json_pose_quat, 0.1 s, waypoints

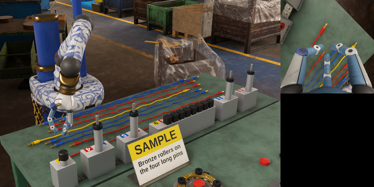R 575 -269 108, 3 -27 -96, -99 -11 0, 23, tips 0 -20 147, 17 10 147, -17 10 147. Base. Camera 1675 -700 764, -74 54 -40, 60 80 -1
{"arm": {"position": [0.575, -0.269, 0.108], "rotation": [0.089, 0.739, -0.660, 0.102], "gripper": 0.023, "thumb": [0.000, -0.020, 0.147], "index": [0.017, 0.010, 0.147], "middle": [-0.017, 0.010, 0.147]}, "base": [0.000, 0.000, 0.000]}

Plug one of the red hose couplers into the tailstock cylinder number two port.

{"arm": {"position": [0.574, -0.269, 0.109], "rotation": [0.088, 0.739, -0.660, 0.102], "gripper": 0.024}, "base": [0.005, 0.000, 0.009]}
